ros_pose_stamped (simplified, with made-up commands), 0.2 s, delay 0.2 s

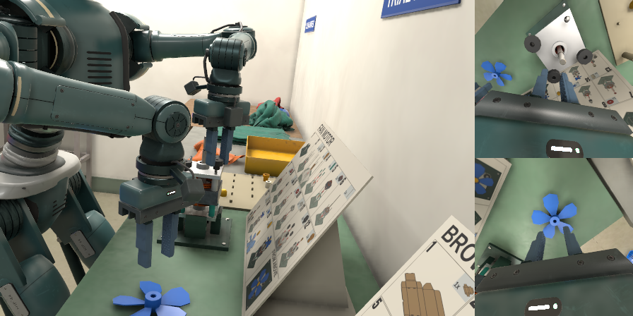R 345 -305 97, 1 1 -100, -48 -88 -1, 36. L 382 -48 185, 0 0 -100, 65 76 0, 25. Base. Camera 520 -864 421, -12 96 -27, 98 15 11
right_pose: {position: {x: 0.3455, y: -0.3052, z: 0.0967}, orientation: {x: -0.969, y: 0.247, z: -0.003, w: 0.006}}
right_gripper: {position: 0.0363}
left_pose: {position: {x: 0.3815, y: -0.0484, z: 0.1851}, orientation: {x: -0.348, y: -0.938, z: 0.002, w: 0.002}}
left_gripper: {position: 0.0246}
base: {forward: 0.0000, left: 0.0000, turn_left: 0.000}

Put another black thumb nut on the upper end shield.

right_pose: {position: {x: 0.3454, y: -0.3052, z: 0.0969}, orientation: {x: -0.969, y: 0.247, z: -0.003, w: 0.006}}
left_pose: {position: {x: 0.3814, y: -0.0485, z: 0.1807}, orientation: {x: -0.348, y: -0.937, z: 0.002, w: 0.001}}
left_gripper: {position: 0.0000}
base: {forward: -0.0001, left: -0.0001, turn_left: 0.000}
